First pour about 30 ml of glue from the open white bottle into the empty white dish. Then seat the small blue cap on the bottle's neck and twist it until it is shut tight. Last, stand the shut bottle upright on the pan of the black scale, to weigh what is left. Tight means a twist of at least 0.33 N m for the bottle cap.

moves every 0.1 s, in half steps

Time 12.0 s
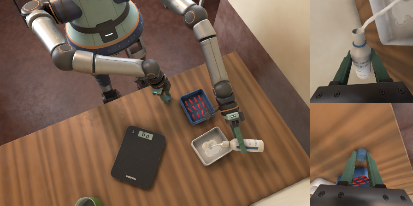C567 R503733350525597493529500596024e419656356 L569715287527534410507592538041e530667403

hold
hold
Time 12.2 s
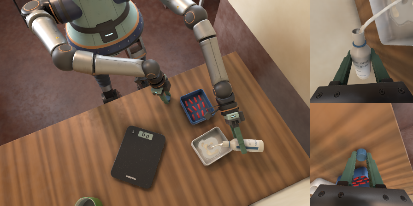C567 R503733351525597493529500596024e419656356 L570715287527535410507592538041e530667403

hold
hold
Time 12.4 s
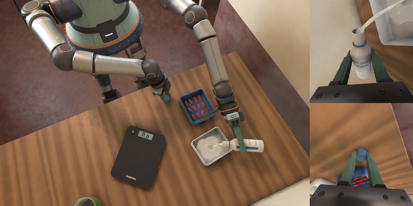C567 R503733351525597493529500596024e419656356 L569715287527535410507592538041e530667403

hold
hold
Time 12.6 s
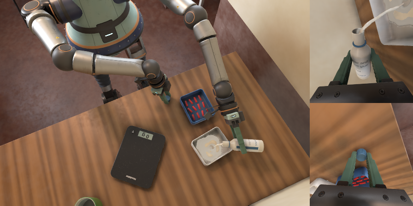C567 R503733351525597493529500596024e419656356 L569715287527535410507592538041e530667403

hold
hold
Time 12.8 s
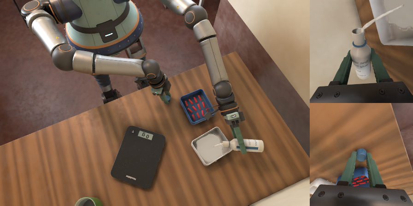C567 R503733351525597493529500596024e419656356 L569715287527535410507592538041e530667403

hold
hold
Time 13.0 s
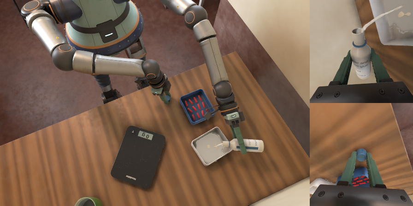C567 R503733351525597493529500596024e419656356 L569715287527535410507592538041e530667403

L500500500500500502500
L500500502495494513500
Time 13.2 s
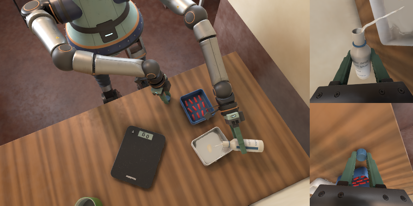C567 R503733350525597493529500596024e419656356 L569715287527535410506593537041e530668403

L501500506491490527500
L501498506490488533500
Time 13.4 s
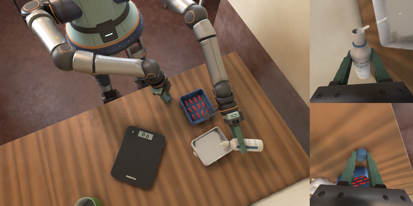C567 R503733350525597493529500596024e419656356 L569715287527534410499594535041e530667403

L501498506489488534500
L499496504489488534500
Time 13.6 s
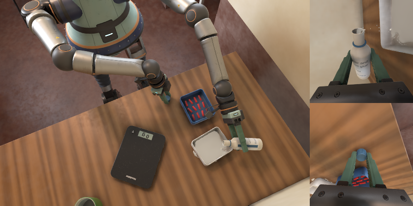C567 R503733351525597493529500596024e419656356 L570715288527534410482594530041e531666404

L497494505489486534500
L495490505489486534500
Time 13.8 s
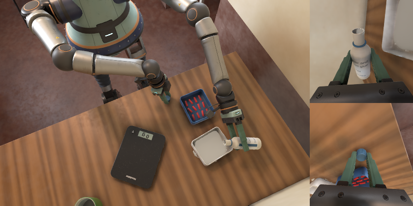C567 R503733350525597493529500596024e419656356 L569714289527534410471592527041e532665405

L493488504490488531500
L497490503494494517500
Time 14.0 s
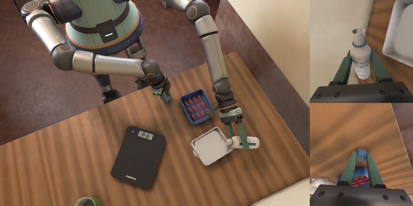C567 R503733350525597493529500596024e419656356 L568713289527534410456587520041e532663405

L500496502499498506500
hold
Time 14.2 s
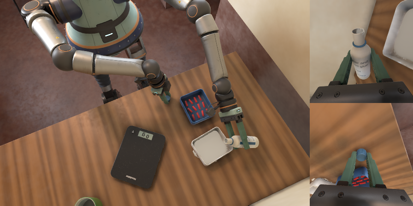C567 R503733350525597493529500596024e419656356 L569712289527534410453586519041e532662405

hold
hold
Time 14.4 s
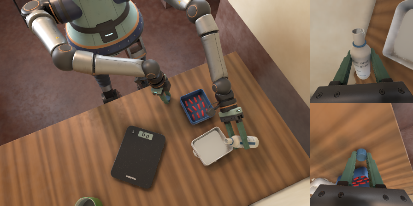C567 R503733350525597493529500596024e419656356 L568712289527534410453586519041e532662405

hold
R498480500 L496494501495494513500
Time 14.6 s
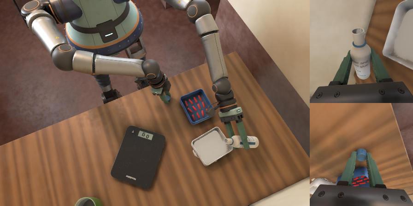C567 R503733350525597493529500596024e419656356 L568712289527534410453586519041e532662405

R496454499 L491486502491490529500
R491428494500504500500 L484482504492490533500
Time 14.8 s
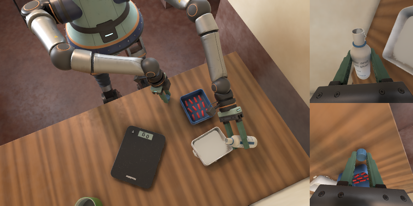C567 R502728350525597493529500596024e418654356 L567711289527534410444582514041e532660406

R483412486500506500500 L480484507492492533500
R473406477500510500500 L467486508494494533500
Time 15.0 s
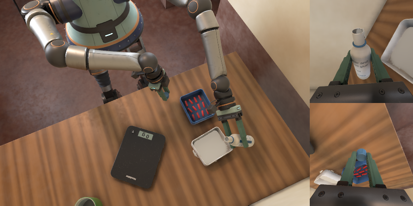C567 R501719349525596492531500595024e415649356 L565709290526535410434574510041e533658407

R466408471500512500500e469448499 L456486510494498533500
R463412468502514500500e467452500 L445486513496502532500
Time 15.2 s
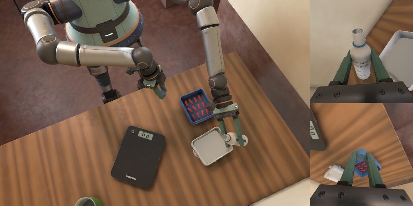C567 R497709345525596490536500593024e411643356 L561708291522536409424565507041e534654409

R461414466502514500500 L434488517496506534500
R458416463500516500500 L421488518496510534500e518478527
